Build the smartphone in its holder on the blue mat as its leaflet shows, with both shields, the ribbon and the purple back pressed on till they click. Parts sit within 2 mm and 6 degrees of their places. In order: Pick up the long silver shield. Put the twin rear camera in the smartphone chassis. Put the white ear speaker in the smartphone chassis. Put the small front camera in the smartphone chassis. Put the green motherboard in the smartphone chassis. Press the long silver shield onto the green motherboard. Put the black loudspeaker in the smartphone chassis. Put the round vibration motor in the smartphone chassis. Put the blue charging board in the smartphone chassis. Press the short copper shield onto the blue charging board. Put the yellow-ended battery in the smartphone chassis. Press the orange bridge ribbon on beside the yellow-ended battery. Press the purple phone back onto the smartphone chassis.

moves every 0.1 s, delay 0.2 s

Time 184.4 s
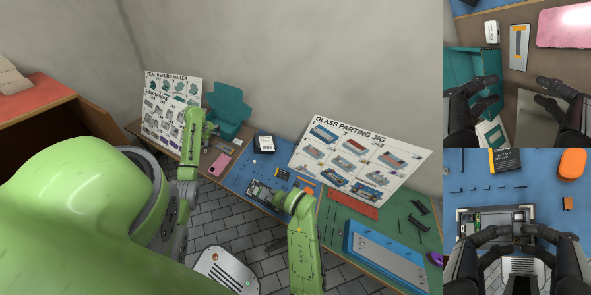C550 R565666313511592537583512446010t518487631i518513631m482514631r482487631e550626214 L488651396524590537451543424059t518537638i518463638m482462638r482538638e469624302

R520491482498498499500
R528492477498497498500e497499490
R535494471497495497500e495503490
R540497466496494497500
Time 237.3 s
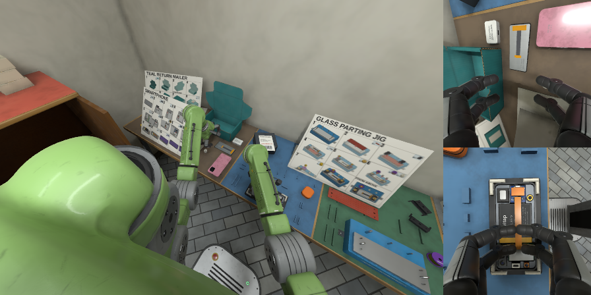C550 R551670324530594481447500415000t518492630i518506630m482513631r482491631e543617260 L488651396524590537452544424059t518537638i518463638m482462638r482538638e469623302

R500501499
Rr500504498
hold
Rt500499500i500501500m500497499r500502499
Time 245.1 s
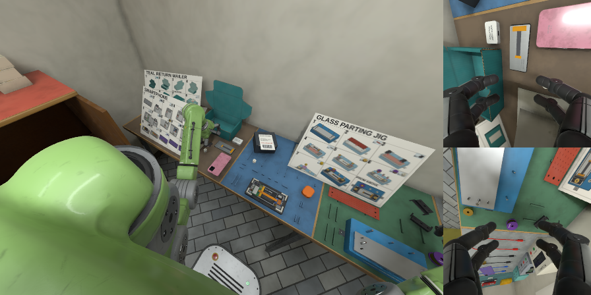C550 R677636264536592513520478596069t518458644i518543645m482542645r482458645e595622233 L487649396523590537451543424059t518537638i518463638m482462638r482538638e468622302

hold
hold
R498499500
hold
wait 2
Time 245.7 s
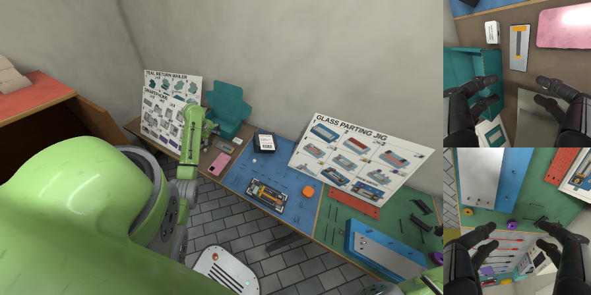C550 R676636265536592513520478596069t518458644i518543645m482542645r482458645e595622233 L487649396523590537451543424059t518537638i518463638m482462638r482538638e468622302

B500498500
B500494500
B500487500
B500480500
B500473501
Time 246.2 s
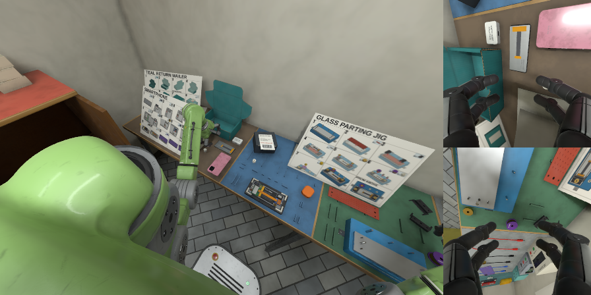C550 R677636264536592513519479596069t518458644i518543645m482542645r482458645e595622233 L488649396524590537452544424059t518537638i518463638m482462638r482538638e469622302

L502498497501500500500 B500466501
B500460501
R500500498 B500454500
L501498499 B500449500
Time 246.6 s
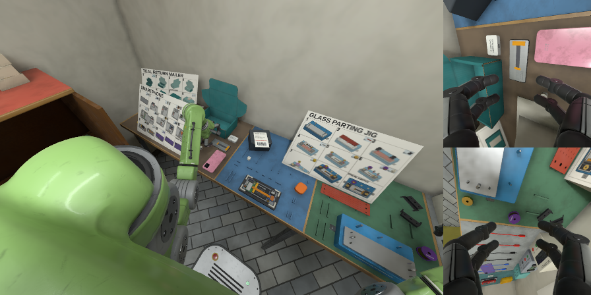C550 R677636264536592513519479596069t518458644i518543645m482542645r482458645e596622233 L488649396524590537452544424059t518537638i518463638m482462638r482538638e469622302

B500444501
B500440501
B500437501
B500434501
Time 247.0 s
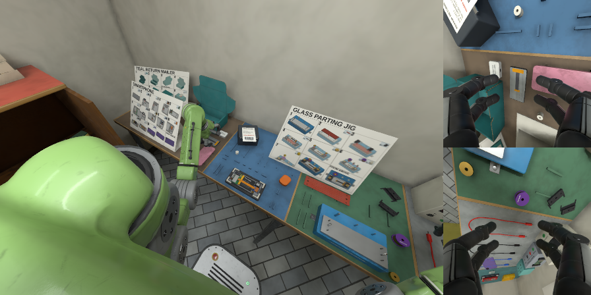C550 R676636264536592513519479596069t518458644i518543645m482542645r482458645e595622233 L488649396524590537452544424059t518537638i518463638m482462638r482538638e469622302

B500432501
B500430501
B500430501
B500430501
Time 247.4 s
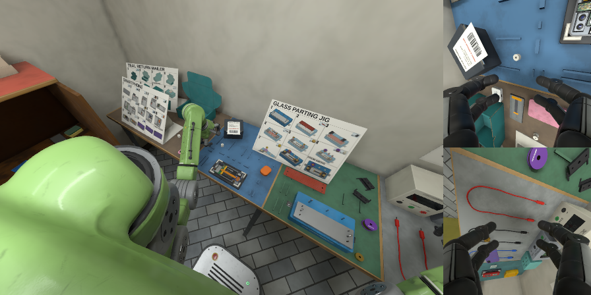C550 R676636265536592513519478596069t518458644i518543645m482542645r482458645e595622233 L488649396524590537452544424059t518537638i518463638m482462638r482538638e468622302

B500431501
B500432501
B500435501
B500439501
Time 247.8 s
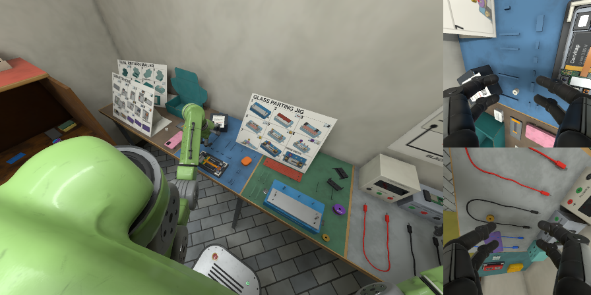C550 R676636265536592513519478596069t518458644i518543645m482542645r482458645e595622233 L487649397524590537452544424059t518537638i518463638m482462638r482538638e468622302

B500442501
B500446501
B500451501
B500457501
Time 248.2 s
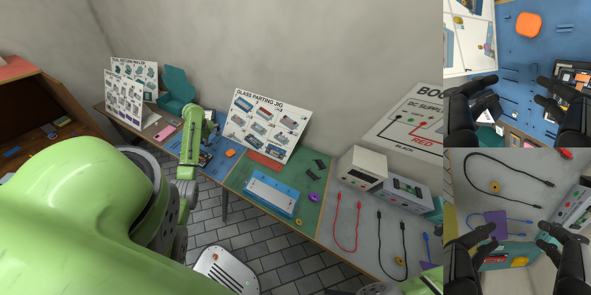C550 R676637265536592514520478596069t518458644i518543645m482542645r482458645e594622233 L487649397524590537452544424059t518537638i518463638m482462638r482538638e467622303

B500463500
B500469500
B500476500
B500483501
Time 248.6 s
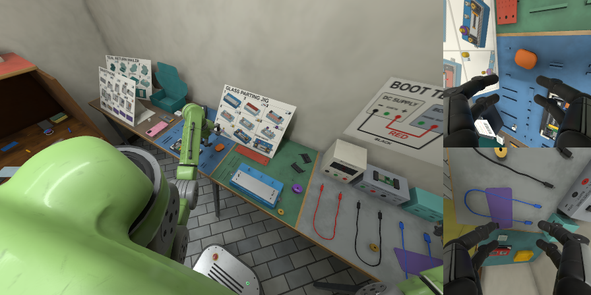C550 R676637265536592514520478596069t518458644i518543645m482542645r482458645e594622234 L487649397524590537452544424059t518537638i518463638m482462638r482538638e467622303

B500490500
hold
hold
hold
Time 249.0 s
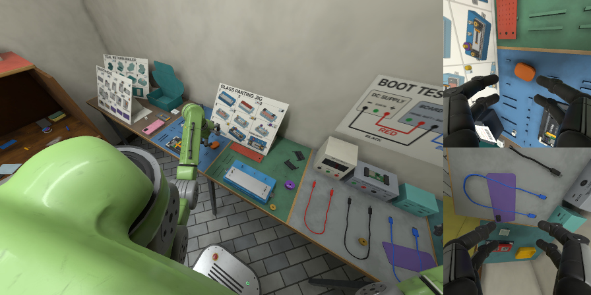C550 R676637265536592514519478596069t518458644i518543645m482542645r482458645e594622234 L487649397524590537452544424059t518537638i518463638m482462638r482538638e467622303

hold
hold
hold
hold
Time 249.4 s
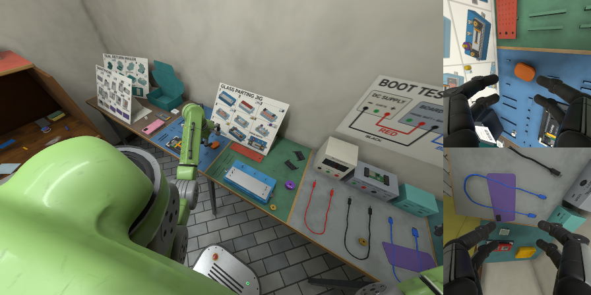C550 R676636264536592513519479596069t518458644i518543645m482542645r482458645e595622233 L488649396524590537452544424059t518537638i518463638m482462638r482538638e468622302

hold
hold
hold
hold
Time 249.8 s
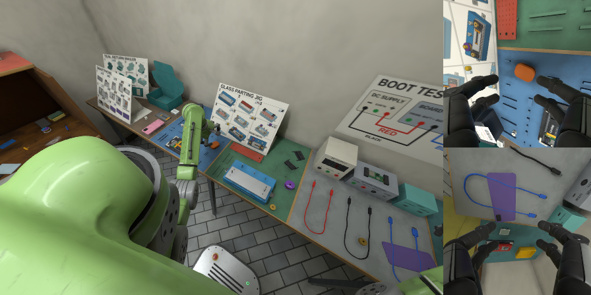C550 R676636265536592513519478596069t518458644i518543645m482542645r482458645e595622233 L487649397524590537452544424059t518537638i518463638m482462638r482538638e468622302

R500503499500500501500
R500507498499500503500
R500514498498500506500
R500520498497501509500
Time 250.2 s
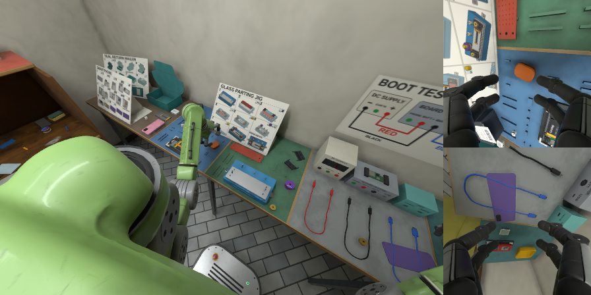C550 R676637265536593513520479596069t518458644i518543645m482542645r482458645e595622233 L487649396524590537452544424059t518537638i518463638m482462638r482538638e468622302

R501528497495501512500
R501533496495501514500
R501534497495500515500
R501530497495500514500
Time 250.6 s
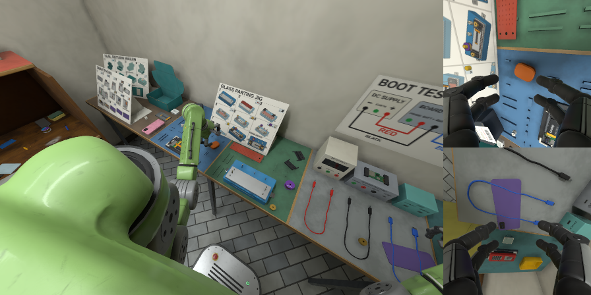C550 R677647264521597508523487596069t518458644i518543645m482542645r482458645e599620234 L488649397524590537452544424059t518537638i518463638m482462638r482538638e468622302

R500524497496500511500
R500518497497501507500
R499511498499501504500
R499505499499500502500
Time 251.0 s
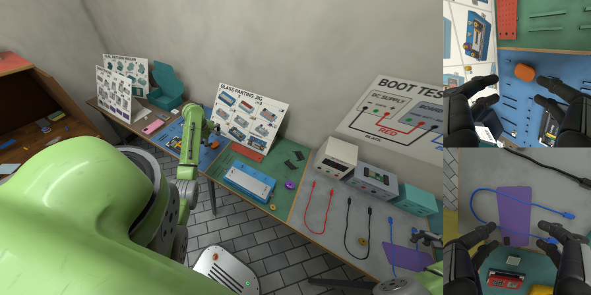C550 R676659262503600501525498597069t518458644i518543645m482542645r482458645e605617236 L487649396524590537452544424059t518537638i518463638m482462638r482538638e468622302

R499501499
R499499499500500500500
R499499499
hold
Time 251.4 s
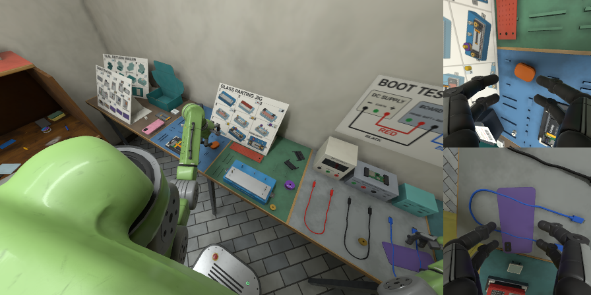C550 R677662262500600500525500597069t518458644i518543645m482542645r482458645e606616236 L487649396524590537452544424059t518537638i518463638m482462638r482538638e468622302

hold
R496506501
R493513502
R491516501
R493514501
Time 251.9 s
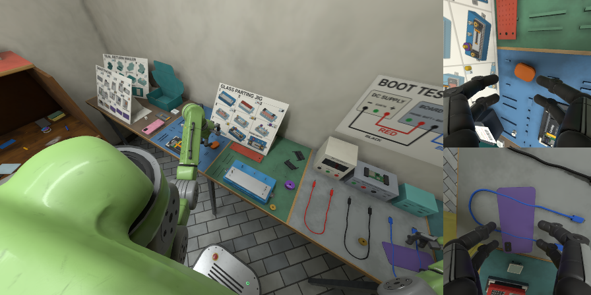C550 R676662262500600500525500597069t518458644i518543645m482542645r482458645e605617236 L487649396524590537452544424059t518537638i518463638m482462638r482538638e468622302

R494513500
R497510500
R498508500
R499507500
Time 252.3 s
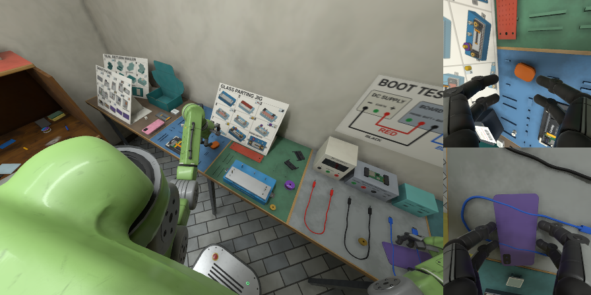C550 R674669263500600500525500597069t518458644i518543645m482542645r482458645e603621236 L487649396524590537452544424059t518537638i518463638m482462638r482538638e468622302

R499506499
Rm500501500
R499506499
Rt500500499i500497496m500498496
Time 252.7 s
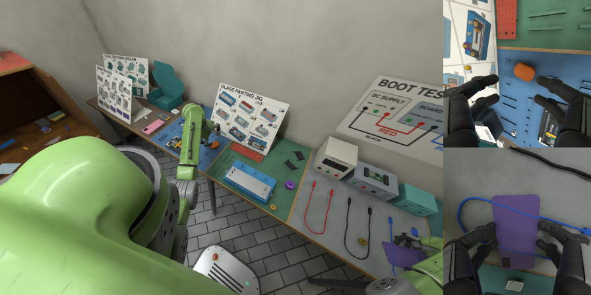C550 R674671263501600500525500597068t518458644i518542644m482542645r482458644e603622236 L488649397524590537452544424059t518537638i518463638m482462638r482538638e469622302

Rt500503499i500497500m500498500r500504500
Rt500507499i500492500m500492500r500509500
Ri500493501
Rt500506499i500492500m500492500r500510499
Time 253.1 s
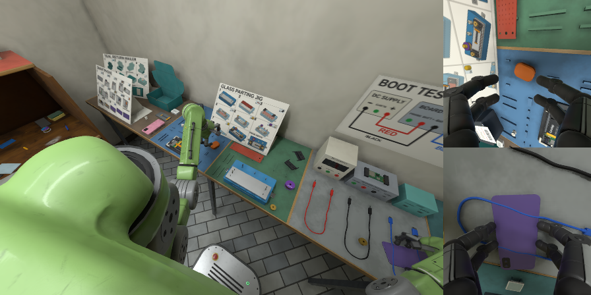C550 R674671263501600499525500597065t518459643i518540643m482540643r482458644e603622236 L488649397524590537452544424059t518537638i518463638m482462638r482538638e469622302

R499503499i500493499
R499502499
R499501499t500505499i500493499m500493499r500509499
Rt500504499i500493499m500492499r500510499
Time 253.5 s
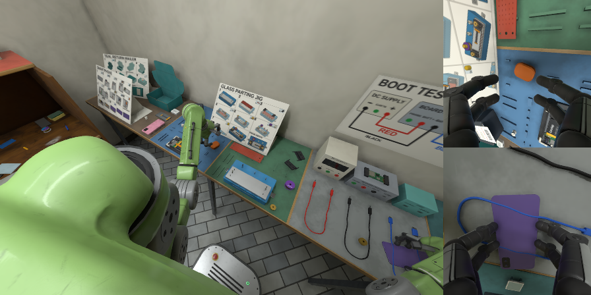C550 R674670263501600500525500597058t518463643i518537643m482538644r482460643e603621236 L488649397524590537452544424059t518537638i518463638m482462638r482538638e468622302

Rm500493499
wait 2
R498500499
R498498499
R499497499
R499496499500499500500
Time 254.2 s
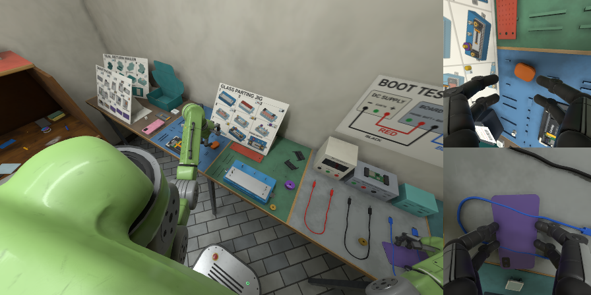C550 R674670263501600500525500597058t518463642i518537643m482537644r482461643e603622236 L487649396524590537452544424059t518537638i518463638m482462638r482538638e468622302

R499496499500492500500
R499498499500483500500
R499499499500473500500
R499499499500465500500
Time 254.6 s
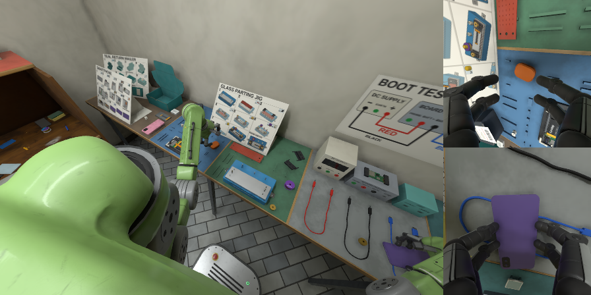C550 R673669263500600500521500598057t518464642i518537643m482537644r482461644e602621236 L487649396524590537452544424059t518537638i518463638m482462638r482538638e468622302

R499499499500461500500
R499499500500459500500r500510498
R499499500500458500500
R499499500500459500500
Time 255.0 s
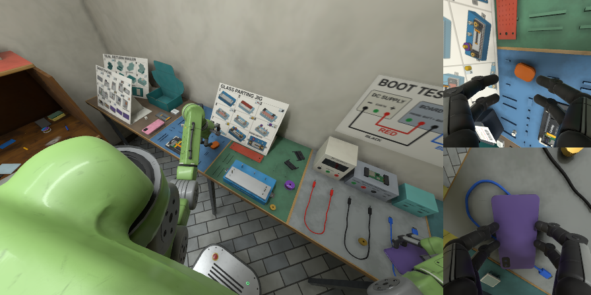C550 R673669263500600500476500597057t518464642i518537643m482537644r482461644e602620236 L487649396524590537452544424059t518537638i518463638m482462638r482538638e468622302

R499499499500462500500m500494499
R499499499500468500500t500501499i500498499m500498499
R499495499500481500500t500494498i500508497m500508497r500492497
R499495499500493499500t500495501i500507500m500508500r500492500
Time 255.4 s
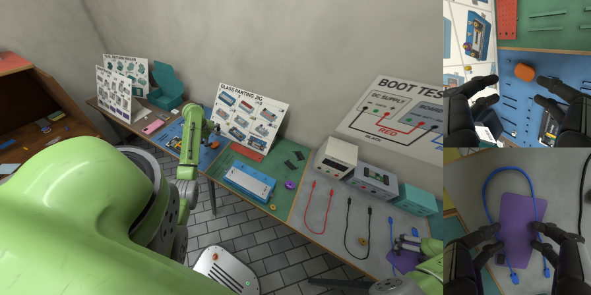C550 R673669263500600500427500568048t518467642i518531642m482531643r482470642e602618236 L487649396524590537452544424059t518537638i518463638m482462638r482538638e468622302

Rt500499501i500502500m500502500r500498500
R499499500500500500500t500499498i500503498m500503497r500497498
Rt500500501i500499499m500499499r500501499
Rt500502500i500495498m500495498r500505498
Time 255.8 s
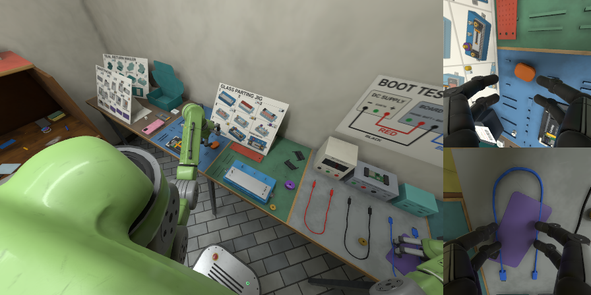C550 R673668263500600500416500555058t518463642i518536641m482537642r482464641e602618236 L487649396524590537452544424059t518537638i518463638m482462638r482538638e468622302

Rt500498500i500504502m500504502r500495502
R499499500500501500500t500495503i500507505m500507505r500493505
R500499500500503500500m500508504
R500499500500507500500t500497503
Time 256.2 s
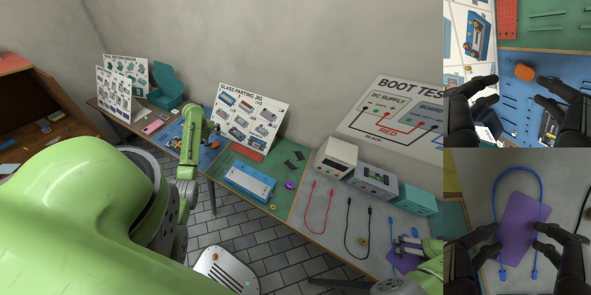C550 R673668263500600500416500555054t518464641i518534640m482534640r482466640e602618236 L487649396524590537452544424059t518537638i518463638m482462638r482538638e468622302

R501499501500510500500
R502499502500513500500t500499500
R503499503500516500500t500499500
R503499503500518500500
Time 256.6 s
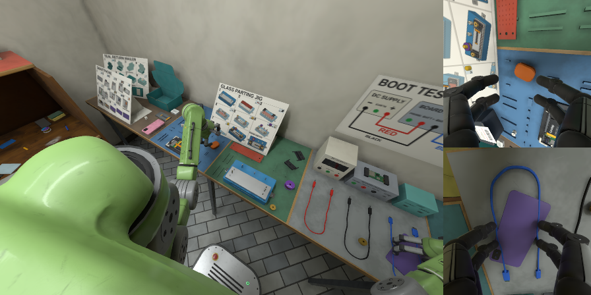C550 R674668263500600500421500562068t518458645i518542645m482542644r482458644e603617236 L487649396524590537452544424059t518537638i518463638m482462638r482538638e468622302

R502499502500518499500
R501499501501515499500
R501499501501511500500
R501499501500507500500
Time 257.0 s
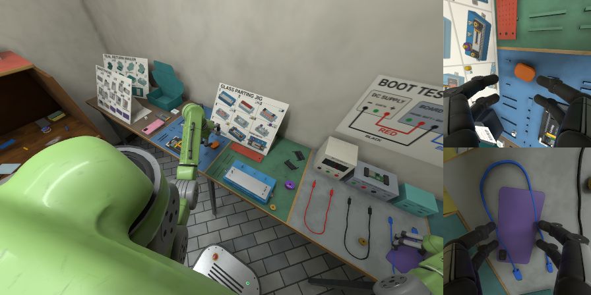C550 R675668265500600500438500579069t518457645i518542645m482542644r482458644e604617237 L487649396524590537452544424059t518537638i518463638m482462638r482538638e468622302

hold
R499502500500501500500
R499506499
R499508499
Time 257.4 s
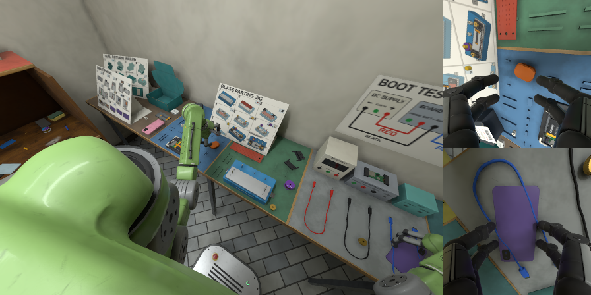C550 R676668265500600500448500585069t518457645i518542645m482542644r482458644e605617237 L487649396524590537452544424059t518537638i518463638m482462638r482538638e468622302

R499508499
R499505499
R499505499
hold
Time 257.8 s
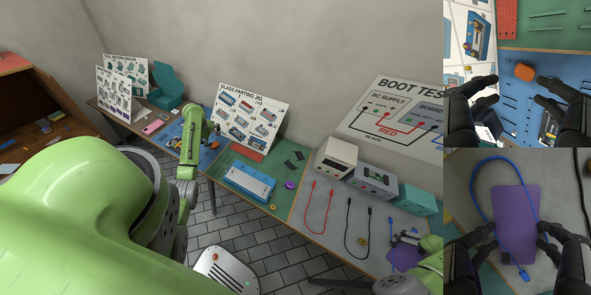C550 R676671265500600500448500585069t518457645i518542644m482542644r482458644e605618237 L487649396524590537452544424059t518537638i518463638m482462638r482538638e468622302

Ri500499498m500499498
Rt500501500i500498499m500498500r500501500
Rt500505500i500493500m500493500r500507500
Rt500507499i500491500m500492500r500509499
Rm500492499
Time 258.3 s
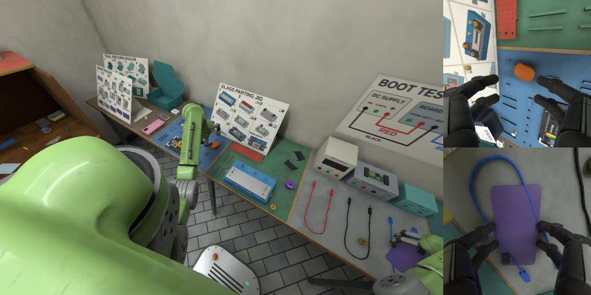C550 R677671265500600500448500586068t518457644i518542643m482541643r482458644e605618237 L488649397524590537452544424059t518537638i518463638m482462638r482538638e469622302

R499503499
R499500499t500505499i500492499m500493499r500508499
R499497499t500505499i500492499m500492499r500509499
R499494499i500492498m500492498r500509498
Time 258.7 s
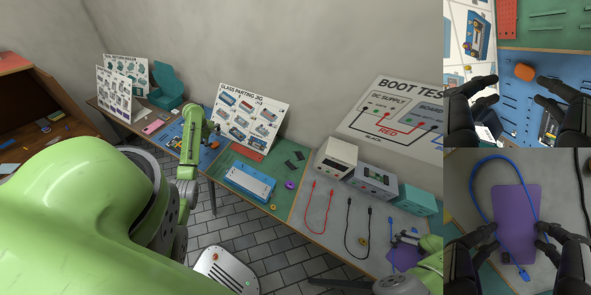C550 R677670266500600500448500585061t518462644i518538643m482538643r482461643e605618237 L488649397524590537452544424059t518537638i518463638m482462638r482538638e468622302

R499489499
R498484499
R498483499
R499486499i500493499
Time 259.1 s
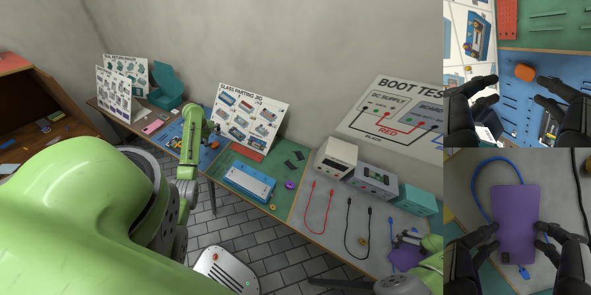C550 R676668265500600500448500585058t518463643i518537643m482537643r482461643e605617237 L487649396524590537452544424059t518537638i518463638m482462638r482538638e468622302

R499492499m500493499
hold
R499499500
hold
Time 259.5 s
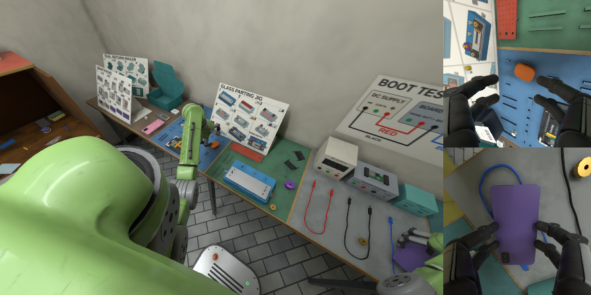C550 R676663265500600500448500585058t518463643i518537643m482537642r482460643e605615237 L487649396524590537452544424059t518537638i518463638m482462638r482538638e468622302

hold
R496493501500497500500
R493486504501494500500
R487477508502490499500
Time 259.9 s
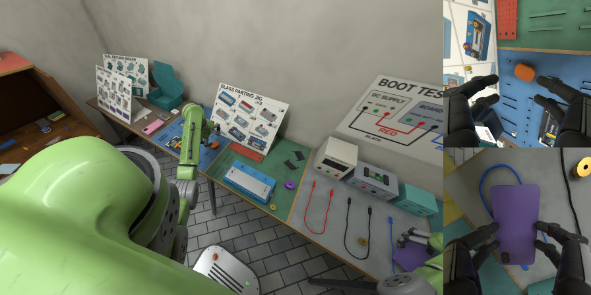C550 R676663265500600500448500585058t518463643i518537643m482537643r482461643e605615237 L487649396524590537452544424059t518537638i518463638m482462638r482538638e468622302

R482470511503487499500
R473467517503484500500
R465469523503482500500
R457477528503481500500
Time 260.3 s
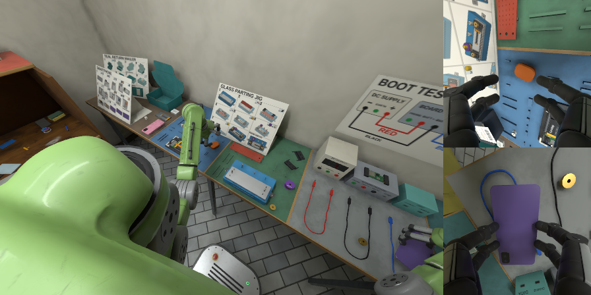C550 R670653269501600503435498576058t518463643i518537643m482537643r482461643e601612238 L487649396524590537452544424059t518537638i518463638m482462638r482538638e468622302

R453486532503480499500
R452493533502480499500
R452495533503481499500
R452496533503481500500
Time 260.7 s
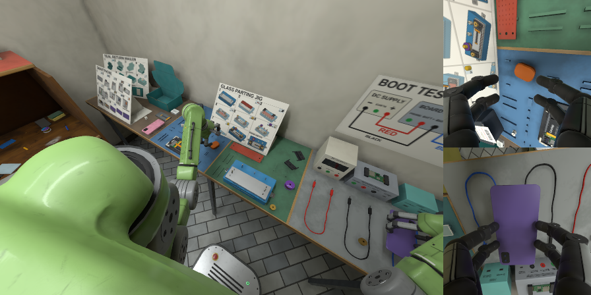C550 R656646280501600507419497559058t518463643i518537643m482537643r482461643e592612240 L487649396524590537452544424059t518537638i518463638m482462638r482538638e468622302

R451496533503481499500
R451496533503481499500
R452496532503481498500
R452496532503481498500
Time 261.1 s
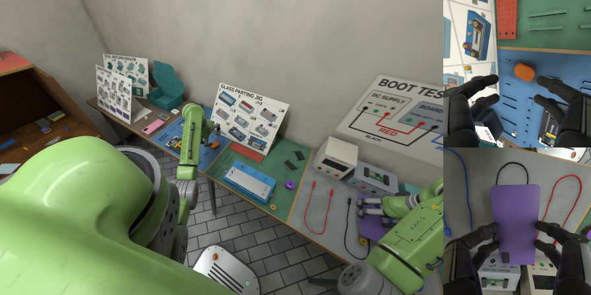C550 R636644293501599511406497535058t518463643i518537643m482537643r482461643e581613242 L487649396524590537452544424059t518537638i518463638m482462638r482538638e468622302

R452496532504481498500
R452497532504481498500
R452497532503481497500
R453496532503481497500
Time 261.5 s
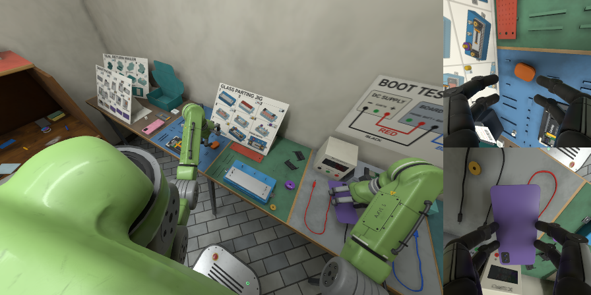C550 R617642307502599516400500509058t518463643i518537643m482537643r482461643e573615244 L488649396524590537452544424059t518537638i518463638m482462638r482538638e468622302

R453495533504481497500
R453495533504482497500
R453496531503482496500
R455496529504482496500
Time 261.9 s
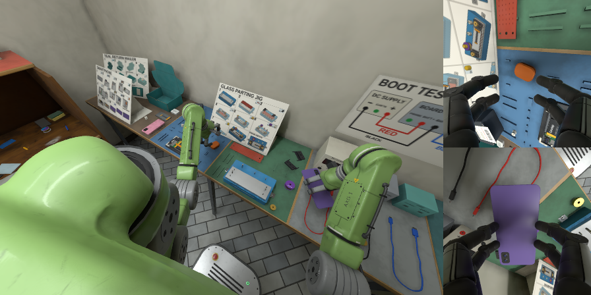C550 R597641321502598520402505482058t518463643i518537643m482537643r482461643e566617248 L488649396524590537452544424059t518537638i518463638m482462638r482538638e468622302

R459496527504481496500
R467497522504481496500
R476498515504482495500
R486498508504482495500
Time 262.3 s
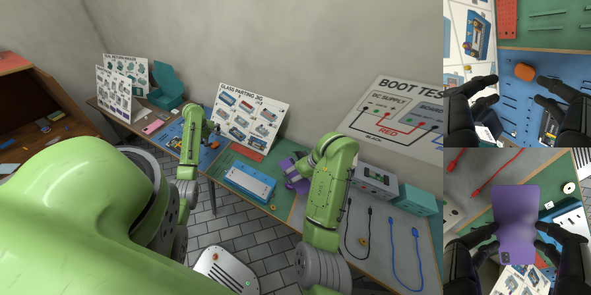C550 R579640334502597525410512457058t518463643i518537643m482537643r482461643e560618254 L488649396524590537452544424059t518537638i518463638m482462638r482538638e468622302

R493498503503482495500
R496499501503482495500
R496499501504482495500
R496499502503485495500
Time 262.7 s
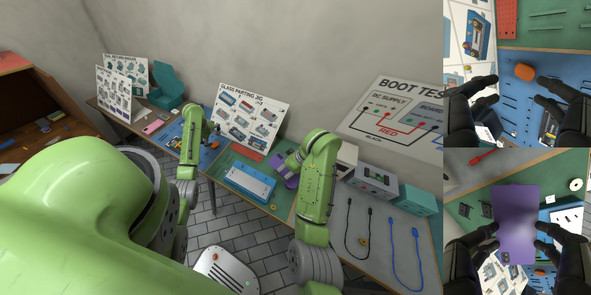C550 R572639339502596529426521437058t518463643i518537643m482537643r482461643e558618255 L488649396524590537452544424059t518537638i518463638m482462638r482538638e469622302

R496499502502488496500
R497499501502492497500
R499500499501495498500t500504499
hold
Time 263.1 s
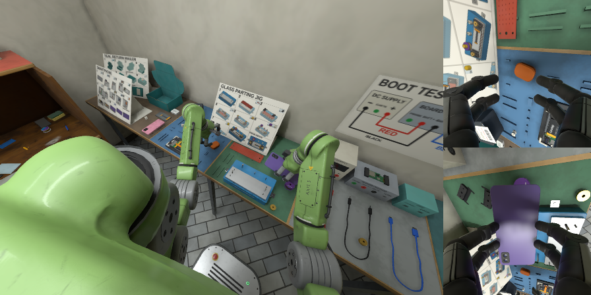C550 R570639340501594533444528422058t518463643i518537643m482537643r482461643e557619254 L488649396524590537452544424059t518537638i518463638m482462638r482538638e468622302

R501499498
hold
hold
hold
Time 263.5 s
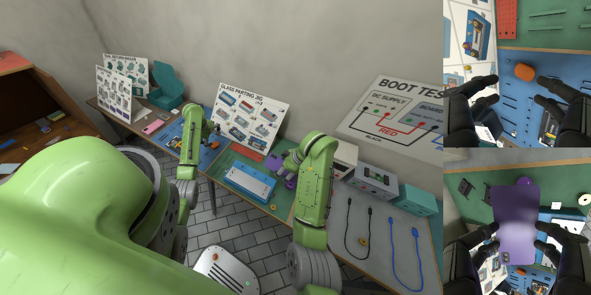C550 R570639340502594534447529421058t518463643i518537643m482537643r482461643e557619254 L488649396524590537452544424059t518537638i518463638m482462638r482538638e468622302

hold
Re498480488
R501499498
Re498481488
Re498480488
Re498480488
Re498480488
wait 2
B500501500
B500506500
B500513500
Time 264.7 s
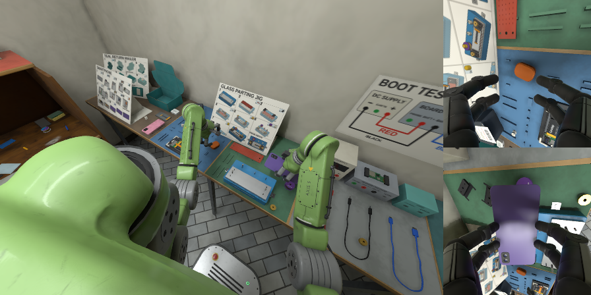C550 R570639340502594534447529421058t518463643i518537643m482537643r482461643e557619254 L488649396524590537452544424059t518537638i518463638m482462638r482538638e468622302

B500520500
B500526500
B500533499
B500539499
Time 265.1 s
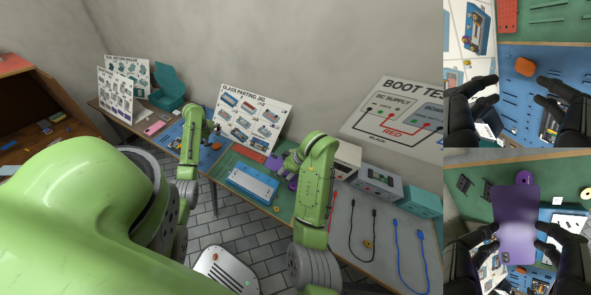C550 R569639340501594534447529421058t518463643i518537643m482537643r482461643e557619254 L487649397524590537452544424059t518537638i518463638m482462638r482538638e468622302

B500544499
B500549500
B500554499
B500558499
